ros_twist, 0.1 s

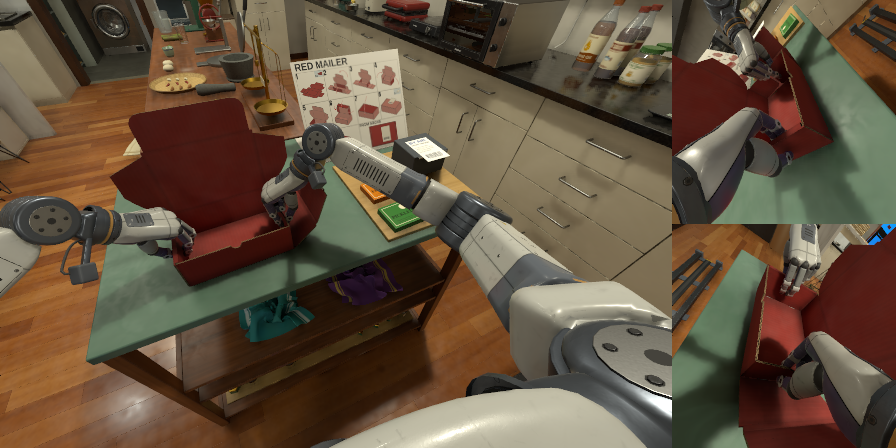R 592 -101 820, -6 3 -100, 31 95 1, 0, tips 11 40 123, 17 50 125, 7 45 63, -10 43 56, -22 41 51. L 586 130 827, 20 -4 -98, -20 98 -8, 5, tips 15 -39 123, 23 -58 125, 6 -60 125, -10 -42 53, -22 -42 50. Base. Camera 117 -32 1289, 64 -28 -72, -40 -91 0

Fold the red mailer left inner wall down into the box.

right_twist: {linear: {x: 0.000, y: 0.000, z: 0.000}, angular: {x: 0.00, y: 0.00, z: 0.00}}
right_gripper: {position: 0.000}
right_thumb: {thumb_x: 0.000, thumb_y: 0.000, thumb_z: 0.000}
right_index: {index_x: 0.000, index_y: 0.000, index_z: 0.000}
right_middle: {middle_x: 0.000, middle_y: 0.000, middle_z: 0.000}
right_ring: {ring_x: 0.000, ring_y: 0.000, ring_z: 0.000}
right_little: {little_x: 0.000, little_y: 0.000, little_z: 0.000}
left_twist: {linear: {x: 0.000, y: 0.000, z: 0.000}, angular: {x: 0.00, y: 0.00, z: 0.00}}
left_gripper: {position: 0.000}
left_thumb: {thumb_x: 0.000, thumb_y: 0.012, thumb_z: 0.001}
left_index: {index_x: 0.004, index_y: -0.012, index_z: 0.002}
left_middle: {middle_x: 0.004, middle_y: -0.012, middle_z: 0.006}
left_ring: {ring_x: 0.000, ring_y: 0.000, ring_z: 0.000}
left_little: {little_x: 0.000, little_y: 0.000, little_z: 0.000}
cmd_vel: {linear: {x: 0.000, y: 0.000}, angular: {z: 0.00}}
